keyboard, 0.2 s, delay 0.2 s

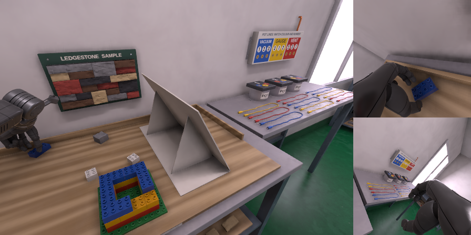R 385 64 261, 20 85 48, 33 -52 79, 50, tips 15 15 124, 24 80 126, 6 80 125, -10 40 66, -21 39 60. L -547 377 455, 0 100 0, 97 0 -22, 43, tips 15 -18 124, 24 -75 125, 6 -75 125, -10 -40 66, -22 -39 60. Base. Camera 426, 0 48 88, 100 1 0

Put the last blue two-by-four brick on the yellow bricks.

L> f1 x13 thumb 0 -2 0 index 0 3 0 middle 0 3 0
